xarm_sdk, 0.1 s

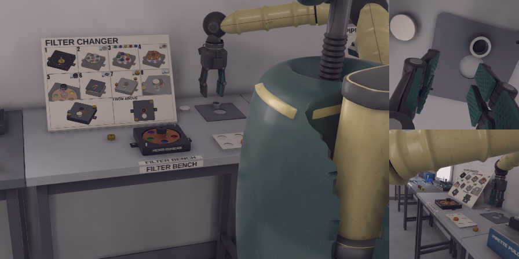R 798 -242 83, -1 0 -100, -29 -96 0, 46. Base. Camera -641 756 717, 76 -50 -41, -53 -85 4
arm.set_servo_cartesian([797.6, -242.5, 83.1, -179.9, 0.3, -17.0])
arm.set_gripper_position(349)
base.move(0.0, 0.0, 0.0)

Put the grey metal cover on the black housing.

arm.set_servo_cartesian([815.0, -275.4, 76.7, -179.8, 0.4, -14.5])
